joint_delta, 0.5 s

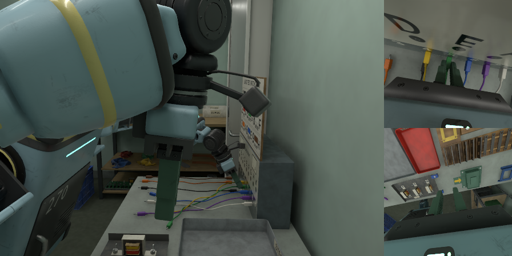R joints 150 61 -97 102 -60 115 -132, 395 -348 355, -12 1 -99, -1 -100 -1, 25. L joints 117 65 -110 93 74 -48 35, 594 433 62, 49 -1 -87, 0 -100 2, 11. Torso joints 441. Base. Camera 433 -666 508, -3 98 -19, 100 3 0

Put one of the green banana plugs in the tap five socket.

R498501499503499498500500 L512510480519481514521489 T501 B501500499
